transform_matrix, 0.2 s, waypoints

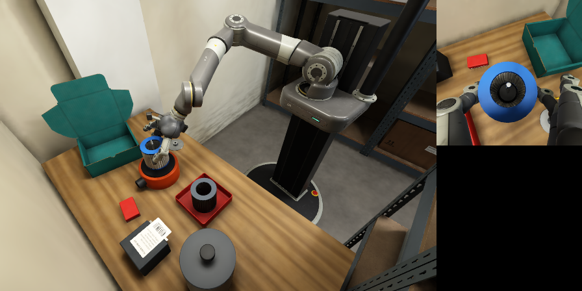R 684 -280 173, 56 -25 -79, -41 -91 0, 93, tips 0 -62 176, 30 108 170, 0 54 178, -30 95 176. Base. Camera 884 342 811, -46 -52 -72, -76 65 1
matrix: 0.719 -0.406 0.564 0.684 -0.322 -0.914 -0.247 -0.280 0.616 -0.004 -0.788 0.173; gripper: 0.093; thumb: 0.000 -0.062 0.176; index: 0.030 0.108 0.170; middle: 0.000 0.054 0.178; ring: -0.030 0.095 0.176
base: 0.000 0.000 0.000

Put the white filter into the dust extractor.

matrix: 0.718 -0.406 0.565 0.684 -0.323 -0.914 -0.247 -0.280 0.616 -0.005 -0.787 0.163; gripper: 0.078; thumb: 0.000 -0.048 0.176; middle: 0.000 0.033 0.176
